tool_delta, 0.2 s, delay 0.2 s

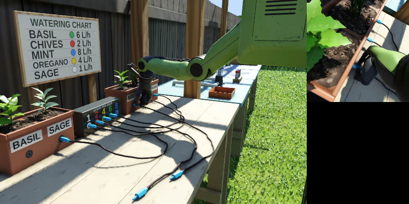R -79 337 1139, -37 87 -34, 34 46 82, 2, tips 16 35 107, 18 58 108, 7 45 63, -10 43 55. Base. Camera 370, 0 26 96, 100 0 0

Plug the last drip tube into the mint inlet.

R500501501500499501508t500494501i500505500m500500500r500500500 B500500500
